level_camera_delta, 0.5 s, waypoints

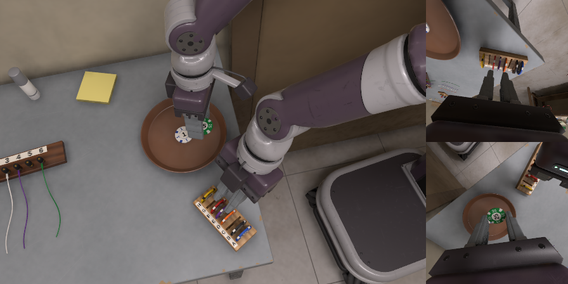R -52 615 318, -1 99 -15, -21 -15 -97, 38. L -1 646 181, -36 89 -27, 65 3 -76, 18. Camera 727, -4 91 41, 100 4 0

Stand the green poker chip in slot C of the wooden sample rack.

R523471488491530490497 L507466520532512517506
